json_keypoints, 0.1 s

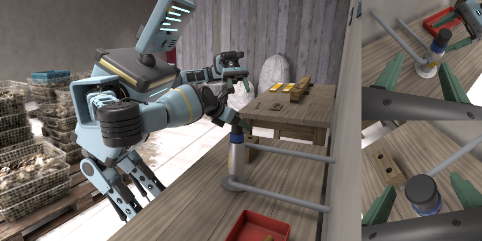R 528 -60 259, 50 63 -59, 80 -61 2, 85. L 507 114 356, 39 -73 -57, -88 -47 0, 55. Base. Camera 659 -931 566, -37 88 -31, 93 37 -5
{"right": {"points": [468.4, -135.9, 330.1, 486.2, -28.0, 258.1, 569.6, -91.6, 259.8]}, "left": {"points": [461.2, 200.7, 424.3, 474.1, 96.1, 355.7, 540.8, 131.4, 355.8]}, "base": [0.0, 0.0, 0.000]}

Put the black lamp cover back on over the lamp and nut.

{"right": {"points": [451.4, -158.3, 351.3, 469.1, -50.5, 279.1, 552.6, -114.1, 280.9]}, "left": {"points": [460.9, 200.6, 424.3, 473.8, 96.0, 355.7, 540.5, 131.3, 355.9]}, "base": [0.1, 0.0, 0.000]}
